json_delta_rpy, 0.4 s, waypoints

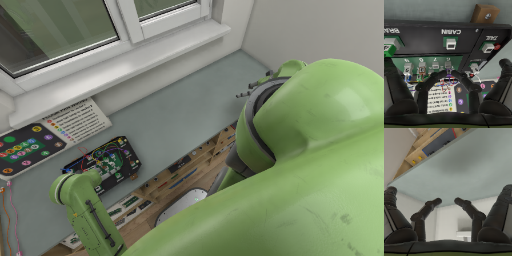R 323 -621 147, 44 -24 -87, 48 88 0, 126, tips 18 -98 131, 18 104 128, -18 21 146, -18 -22 147. L 440 214 54, 44 12 -89, -4 99 11, 126, tips 18 98 131, 18 -104 128, -18 -8 145, -18 14 146. Base. Camera 84 -41 729, 39 -29 -87, -60 -80 0

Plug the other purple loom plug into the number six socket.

{"right": {"position": {"x": -0.2, "y": 0.0, "z": 0.1}, "thumb": {"thumb_x": 0.0, "thumb_y": -0.1, "thumb_z": -0.1}, "index": {"index_x": 0.0, "index_y": 0.2, "index_z": -0.4}, "middle": {"middle_x": 0.0, "middle_y": -0.2, "middle_z": 0.6}, "ring": {"ring_x": 0.0, "ring_y": 0.1, "ring_z": 0.1}}, "left": {"position": {"x": -0.3, "y": -0.2, "z": -6.9}, "rotation": {"roll": -0.5, "pitch": -0.2, "yaw": 0.5}, "thumb": {"thumb_x": 0.0, "thumb_y": 0.1, "thumb_z": -0.1}, "index": {"index_x": 0.0, "index_y": 0.1, "index_z": 0.1}, "middle": {"middle_x": 0.0, "middle_y": 14.8, "middle_z": -7.2}, "ring": {"ring_x": 0.0, "ring_y": -14.0, "ring_z": -5.8}}, "base": {"forward": 0.0, "left": -0.1, "turn_left": 0.0}}
